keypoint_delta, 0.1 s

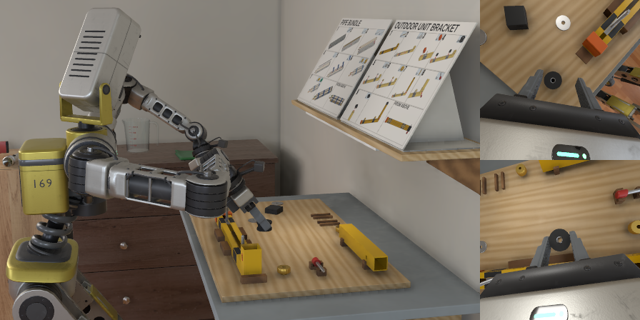R 56 541 1735, 59 80 14, 22 0 -97, 37. L -70 558 2092, 35 85 -39, -75 0 -67, 64. Base. Camera 1431, 0 21 98, 100 1 0

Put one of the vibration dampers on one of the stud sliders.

R480489463510502473494502490 L494499512512502504502502513
